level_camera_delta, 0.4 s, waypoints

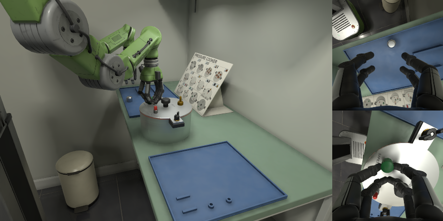R -61 319 827, 0 100 0, 78 0 63, 20, tips 18 -18 146, 18 18 146, -18 4 146, -18 -6 145. L -206 316 1152, 0 100 0, 1 0 100, 61, tips 19 38 146, 18 -39 147, -18 -39 146, -18 39 146. Base. Camera 465, 0 41 91, 100 1 0

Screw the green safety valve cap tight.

R500499503500482501506t499496499i500503500m500503499r500497499 L500500500t500500500i500500500m500500500r500501500 B500500500
